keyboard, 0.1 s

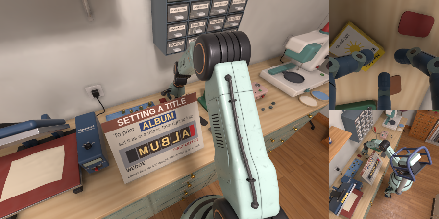R 58 624 654, -10 97 22, 1 -22 97, 32, tips 0 -24 146, 21 12 146, -20 12 147. Base. Head -25 47. Camera 1570, 0 74 68, 100 0 0

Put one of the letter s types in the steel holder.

> a18 f1 w1 i1 e4 l1 x1
